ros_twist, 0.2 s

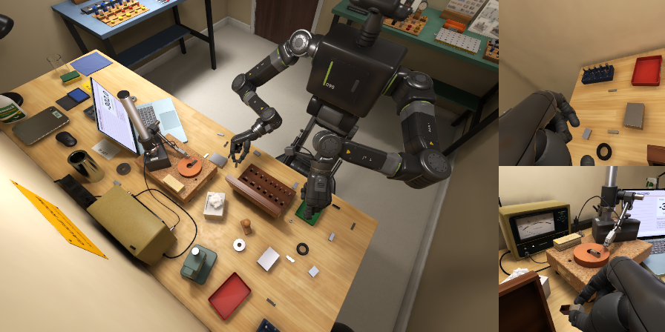R 494 -201 899, 60 21 -77, 52 -84 17, 0, tips 16 36 125, 16 56 126, 6 44 66, -10 41 59, -21 41 53. L 567 130 1013, 10 -4 -99, -82 -56 -6, 25, tips 16 -18 108, 17 -73 107, 6 -44 74, -10 -40 66, -21 -39 59. Base. Camera 926 139 1712, -45 -29 -84, -59 80 4

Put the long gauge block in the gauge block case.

right_twist: {linear: {x: -0.001, y: 0.127, z: -0.017}, angular: {x: -0.29, y: 0.38, z: 0.51}}
right_gripper: {position: 0.000}
right_thumb: {thumb_x: 0.000, thumb_y: 0.000, thumb_z: 0.000}
right_index: {index_x: 0.000, index_y: 0.000, index_z: 0.000}
right_middle: {middle_x: 0.000, middle_y: 0.000, middle_z: 0.000}
right_ring: {ring_x: 0.000, ring_y: 0.000, ring_z: 0.000}
right_little: {little_x: 0.000, little_y: 0.000, little_z: 0.000}
left_twist: {linear: {x: 0.069, y: 0.172, z: -0.146}, angular: {x: -0.05, y: -0.09, z: 0.64}}
left_gripper: {position: 0.020}
left_thumb: {thumb_x: -0.001, thumb_y: -0.008, thumb_z: -0.001}
left_index: {index_x: -0.002, index_y: 0.005, index_z: 0.001}
left_middle: {middle_x: 0.000, middle_y: 0.000, middle_z: -0.005}
left_ring: {ring_x: 0.001, ring_y: 0.002, ring_z: -0.006}
left_little: {little_x: 0.000, little_y: 0.000, little_z: 0.000}
cmd_vel: {linear: {x: 0.000, y: 0.000}, angular: {z: 0.00}}
